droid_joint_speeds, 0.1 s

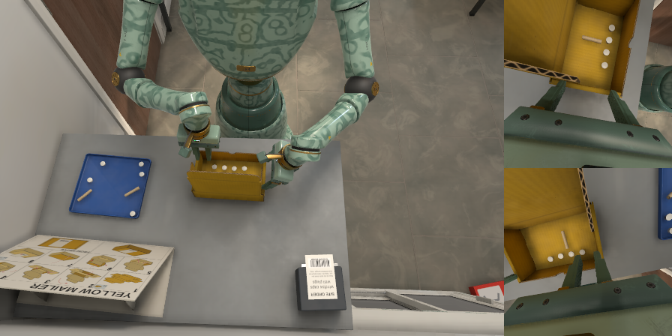R joints 42 21 -49 112 90 -142 113, 433 -109 109, 18 0 -98, -1 -100 0, 23. L joints 39 22 -39 95 92 -108 -13, 463 82 77, 0 -44 -90, -100 1 0, 79. Torso joints 360. Base. Camera 833 68 1029, -37 -3 -93, -6 100 -1

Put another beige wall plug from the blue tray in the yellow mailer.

[-0.22, 0.63, 0.37, 0.32, 0.08, 0.29, -0.40, 0.75, 0.00, 0.00, 0.00, 0.00, 0.00, 0.00, 0.00, 0.28, 0.000, 0.000, 0.000, 0.00]
